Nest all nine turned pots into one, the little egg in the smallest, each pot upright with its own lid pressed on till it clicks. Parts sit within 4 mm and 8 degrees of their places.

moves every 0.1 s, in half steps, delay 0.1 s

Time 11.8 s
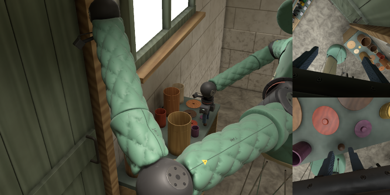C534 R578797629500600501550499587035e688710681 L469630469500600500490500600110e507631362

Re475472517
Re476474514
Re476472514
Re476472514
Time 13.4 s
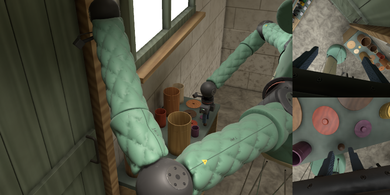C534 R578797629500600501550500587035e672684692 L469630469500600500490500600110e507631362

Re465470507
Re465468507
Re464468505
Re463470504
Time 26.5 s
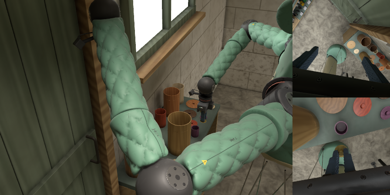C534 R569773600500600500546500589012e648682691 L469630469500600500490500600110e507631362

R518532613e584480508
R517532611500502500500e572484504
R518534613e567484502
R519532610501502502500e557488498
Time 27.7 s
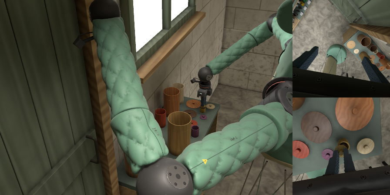C534 R580792663500600500550500587012e685674692 L469630469500600500490500600110e507631362

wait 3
R502498499
hold
R501498497
hold
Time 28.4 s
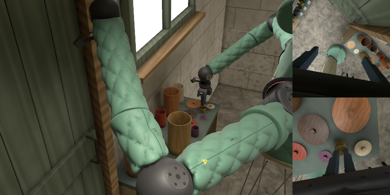C534 R580793665500600501550499587012e686674692 L469630469500600500490500600110e507631362

hold
hold
R503504498
R506512494
R504514495
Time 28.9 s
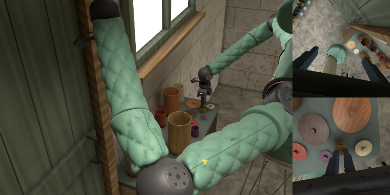C534 R580794664500600501550499587012e686674692 L469630469500600500490500600110e507631362

R502512496
R502512499
R502512499
R503512501
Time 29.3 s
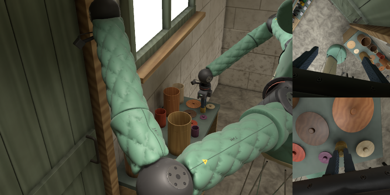C534 R580796664500600501550499587013e685675692 L469630469500600500490500600110e507631362

hold
hold
R502490499
R501472495
R495452480
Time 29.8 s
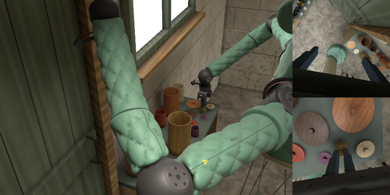C534 R580796664500600501549499587012e685675692 L469630469500600500490500600110e507631362

R486444457e484486505
R477446430e459494506
R469452409e446504507
R466460397e434510507
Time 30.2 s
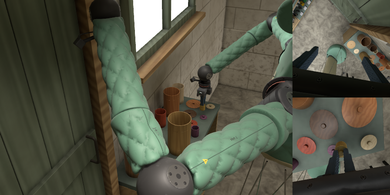C534 R577786656500600501550500587012e683673692 L470630469500600500490500600110e507631362

R463466396e424512506
R465468395
R467474394
R467482394
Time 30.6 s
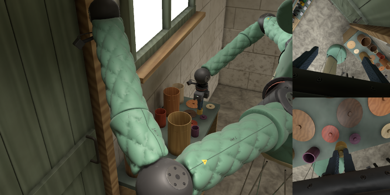C534 R570780637500600501550499587012e670675693 L469630469500600500490500600110e507631362

R469494405e405524494
R474506422e415524490
R480510435498500501500e427524488
R489510458
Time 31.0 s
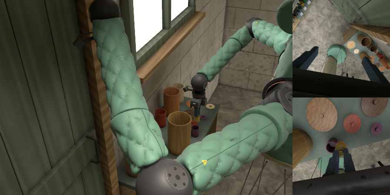C534 R562777614500600501550499587012e652680692 L469630469500600500490500600110e507631362

R495506475
R501504490
R503500498
R503498501
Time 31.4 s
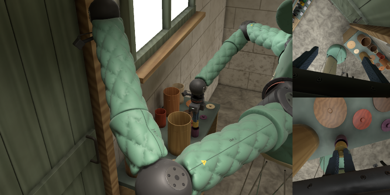C534 R560779607500600500550500587012e646683691 L469630469500600500490500600110e507631362

hold
hold
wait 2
R502498503
hold
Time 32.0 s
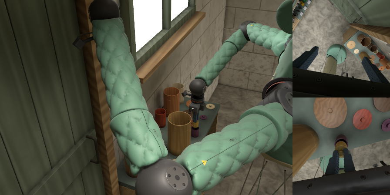C534 R560779607500600500550500587012e645683691 L469630469500600500490500600110e507631362

hold
hold
R503504498503500501500
R503510498504500502500
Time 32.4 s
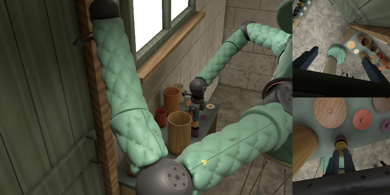C534 R560779608500600500550500587012e646683691 L469630469500600500490500600110e507631362

R503516498
R504522500
R503536501
R503546501
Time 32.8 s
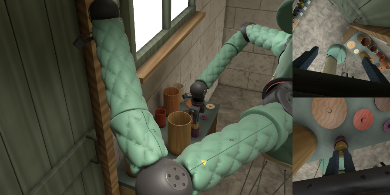C534 R560784607499600502550499587012e645685690 L469630469500600500490500600110e507631362

R503540501
R503526501e485510495
R503512501
hold
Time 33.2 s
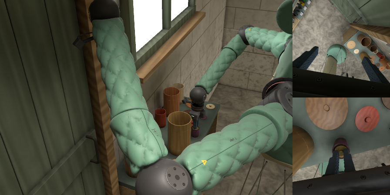C534 R560792608499600502550499587012e644689689 L469630469500600500490500600110e507631362

hold
R503498501500500500511
hold
hold
hold
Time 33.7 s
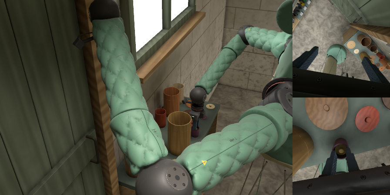C534 R560792607499600502550499587023e643689689 L469630469500600500490500600110e507631362

R503496501
R504484502
R505472509499500503500
R514470527501498506500
R523474547502494508500
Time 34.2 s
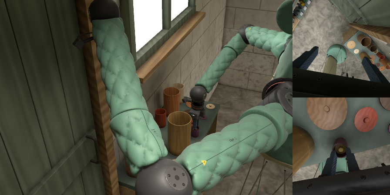C534 R561789608498600502550499587023e645688690 L469630469500600500490500600110e507631362

R533488571505490513500
R541504588508488516500e592470510
R545522594509488518500
R539532593509490518500
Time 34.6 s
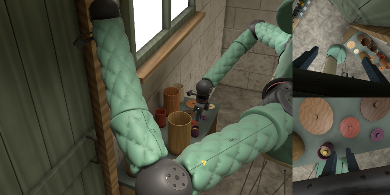C534 R567787622490599505544500590023e662682692 L469630469500600500490500600110e507631362

R538538587508490516500
R535536577508490516500
R529532564505492513500
R524526551504494511500e532494495
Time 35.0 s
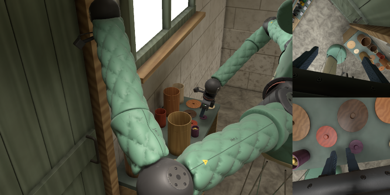C534 R574794640477597509537500593023e681679692 L469630469500600500490500600110e507631362

R515516533502496508500
R510508520503498505500
hold
hold
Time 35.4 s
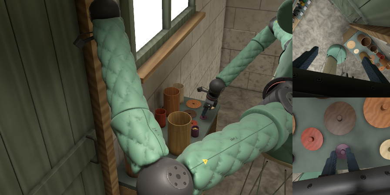C534 R578799648471595511534500594023e688678691 L469630469500600500490500600110e507631362

hold
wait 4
R501508497500500500506
R501518497
R502520499
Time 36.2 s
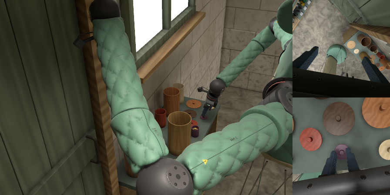C534 R578800648471595511534500594023e688678691 L469630469500600500490500600110e507631362

R502514499
R502508499
hold
hold
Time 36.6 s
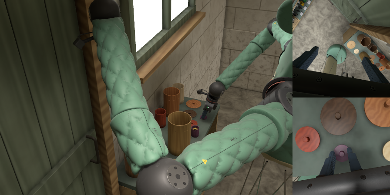C534 R578803648471595511534499594029e686680691 L469630469500600500490500600110e507631362

hold
hold
hold
R502498499500500500470
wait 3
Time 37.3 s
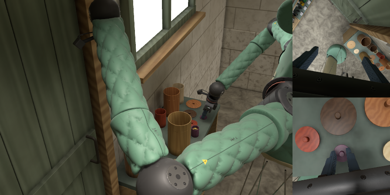C534 R578803648471595511534500594014e686680691 L469630469500600500490500600110e507631362

hold
hold
R502490499
R500476496
R494462482
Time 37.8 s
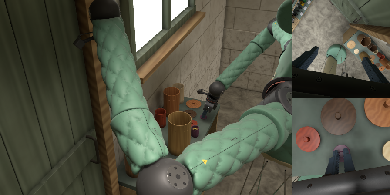C534 R578802648471595511534499594012e686680691 L469630469500600500490500600110e507631362

R485452460
R476446440e462500506
R466442424e444504508
R461446416e430510507
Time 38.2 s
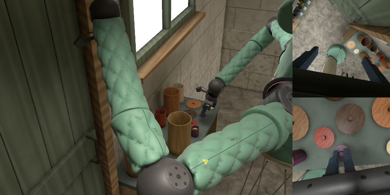C534 R574792639471595511534500594012e684679691 L469630469500600500490500600110e507631362

R460456410e419520504
R461470411e412526501
R463486415e407532497
R468500426e414536493
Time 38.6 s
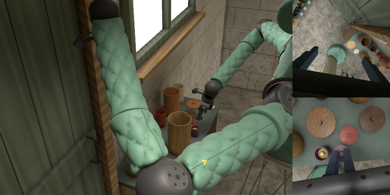C534 R565785620471595511534499594012e669682692 L469630469500600500490500600110e507631362

R474510441e427534490
R483514456e445528491
R490510471e464518494
R496504486
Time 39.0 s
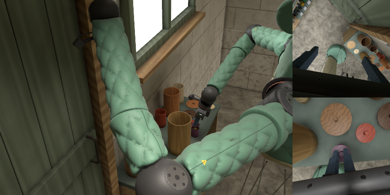C534 R560787609471595511534499594012e655689690 L469630469500600500490500600110e507631362

hold
hold
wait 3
R504498502
hold
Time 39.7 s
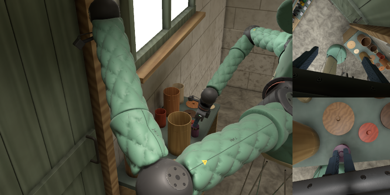C534 R559787608471595511534499594012e653690690 L469630469500600500490500600110e507631362

hold
hold
R503506501
R503512501
R503514501
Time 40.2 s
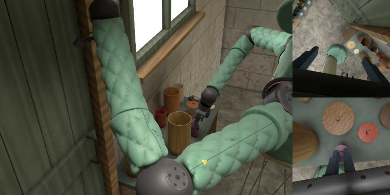C534 R559788608471595511534499594012e653690690 L469630469500600500490500600110e507631362

R503512501
R503514501
R503512501
R503514501
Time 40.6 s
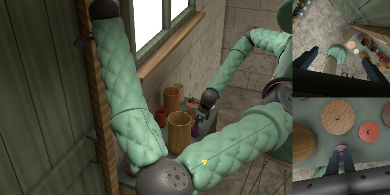C534 R559790608471595511534499594012e653692690 L469630469500600500490500600110e507631362

hold
hold
R501494502
R499478503
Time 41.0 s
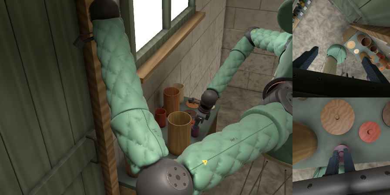C534 R559791608471595511534499594012e653692689 L469630469500600500490500600110e507631362

R487454510498494501500e495468508
R472438519500486500500
R451430527500480500500
R434432526500476500500
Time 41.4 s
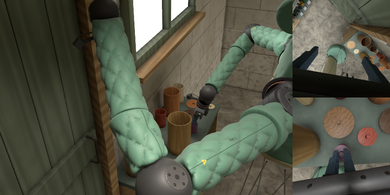C534 R556783610470595509530500596012e653687691 L469630469500600500490500600110e507631362

R421438519500474500500e454456504
R411444507500474500500e434462500
R405452496500474500500e421470493
R403464486499476503500e418482488
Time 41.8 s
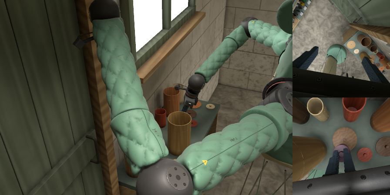C534 R540771614470595504512500599012e645678692 L469630469500600500490500600110e507631362

R403474479499478503500e410488482
R404484476500480500500
R408494476500482500500
R417504478501482502500
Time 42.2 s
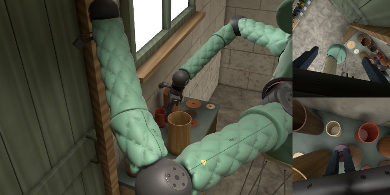C534 R519765610469595499495500600012e627674689 L469630469500600500490500600110e507631362

R436510482501486502500
R450512486499490503500e444508477
R469508491498494501500
R481504495500496500500
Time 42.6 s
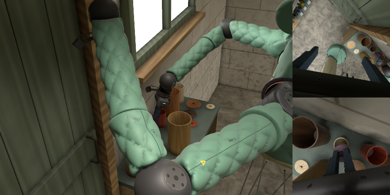C534 R503768606469595495485500599012e614675684 L469630469500600500490500600110e507631362

R493500497
hold
hold
R504504500499500503500
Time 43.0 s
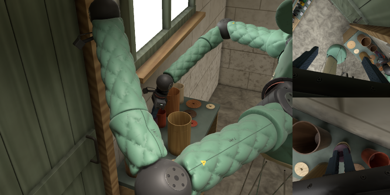C534 R500768605469595495483500599012e611676683 L469630469500600500490500600110e507631362

R504510500500500504500
R504516500
R503522501
R503540501
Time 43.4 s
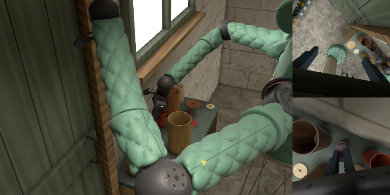C534 R501771605468595495483499599012e612677683 L469630469500600500490500600110e507631362

R503556501
R503568501e484540484
R503564501e481534484
R504550500
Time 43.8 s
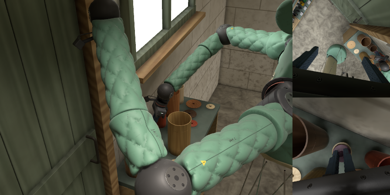C534 R500784605468595495483499599012e611684681 L469630469500600500490500600110e507631362

R503530498
R503512501
hold
hold
